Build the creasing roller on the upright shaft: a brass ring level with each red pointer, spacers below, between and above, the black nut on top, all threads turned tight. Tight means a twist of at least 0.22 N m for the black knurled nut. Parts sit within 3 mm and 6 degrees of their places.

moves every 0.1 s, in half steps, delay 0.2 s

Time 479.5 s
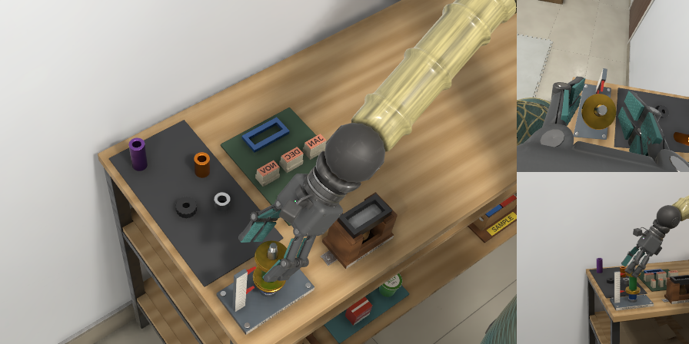C554 R514763397448581472452500588069e635674481

R531466541500504500497
R523478568500510500500
R507498586501516498500
R489518591501522496500
R473532588501524496500
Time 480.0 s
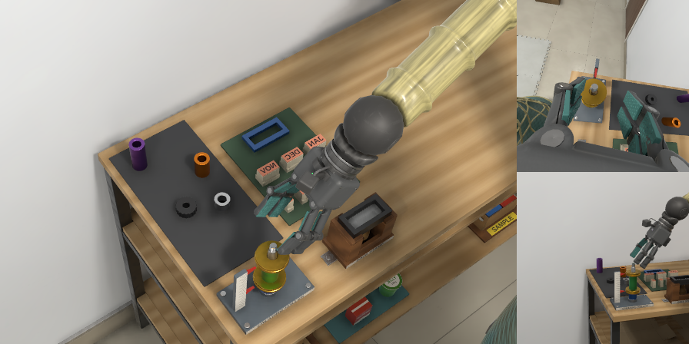C554 R520756411446580475457500590066e651674485

R455542578501526496500
R444552567502528499496
R434558553502526499500
R426560542503524497495e423552506
R429560535502520499500e422556503
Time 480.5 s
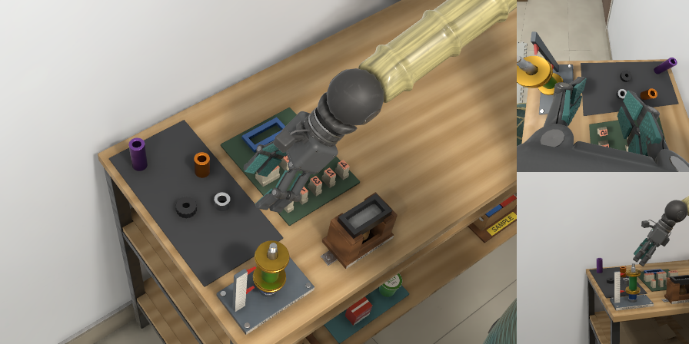C554 R511766434444582487479501598063e645678486

R437554527502516501500e430552502
R459536517502512501500e447546503
R481518509
R493508502
hold
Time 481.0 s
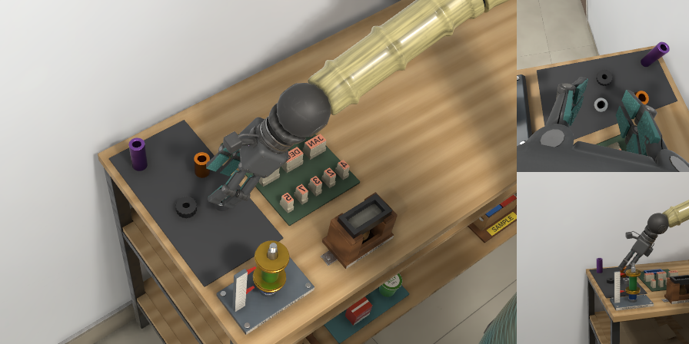C554 R495779443444583496494500600061e633684485

hold
R500500494
hold
hold
R497514495500502500491
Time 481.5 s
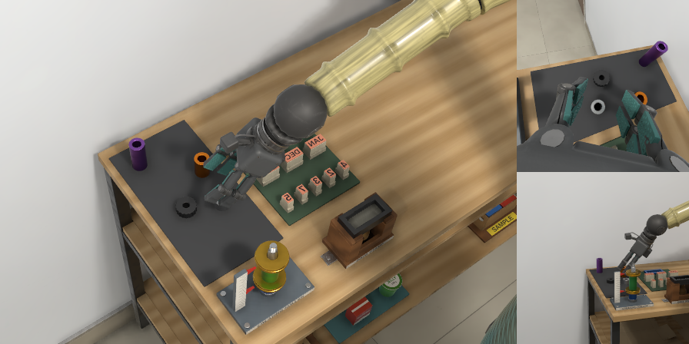C554 R495779443444583497494500600061e632684485

R497528495500502500487
R497542497
R497546497
R499538496
R501528496
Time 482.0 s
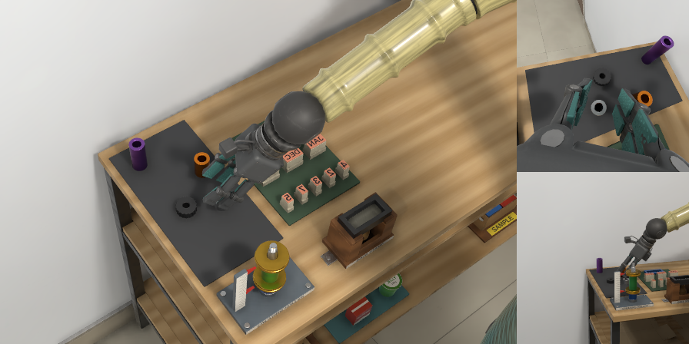C554 R494786443444583497495500600048e629688486

R501514496
hold
hold
R501502496501500498460
R501502496501500498460
